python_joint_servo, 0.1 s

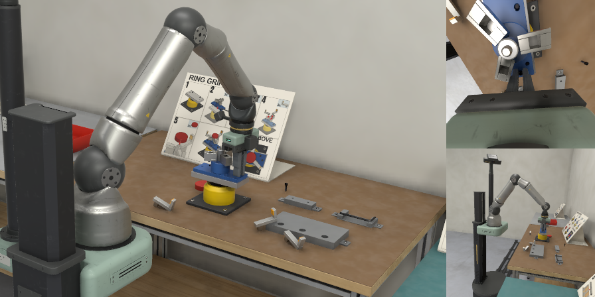R joints 19 32 16 102 -12 47 99, 552 -61 963, 0 0 -100, 99 -11 0, 9. Torso joints 551. Base. Camera -1107 -1050 1691, 80 50 -32, 55 -84 4
arm.servo_j([0.340, 0.561, 0.287, 1.787, -0.202, 0.825, 1.721])
arm.gripper.move(0.009)
torso.move(0.551)
base.move(0.000, 0.000, 0.000)

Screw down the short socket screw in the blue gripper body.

arm.servo_j([0.346, 0.563, 0.293, 1.785, -0.207, 0.826, 1.691])
arm.gripper.move(0.019)
